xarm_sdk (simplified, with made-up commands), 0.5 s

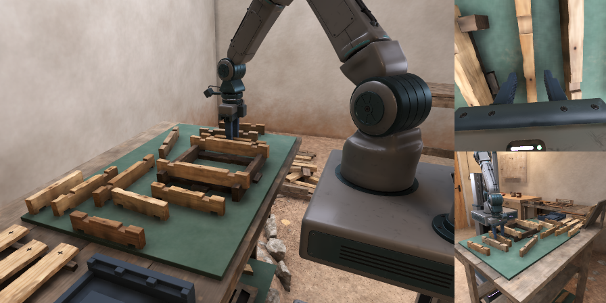R 496 -206 53, -1 1 -100, 4 -100 -1, 44. Base. Camera 88 676 423, 40 -83 -40, -90 -43 -2
arm.set_servo_cartesian([496.3, -206.4, 52.6, -179.2, 0.5, 2.1])
arm.set_gripper_position(336)
base.move(0.0, 0.0, 0.0)

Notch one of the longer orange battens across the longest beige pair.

arm.set_servo_cartesian([495.9, -206.6, 34.7, -179.3, 0.1, 2.1])
arm.set_gripper_position(0)
base.move(0.1, 0.0, 0.0)
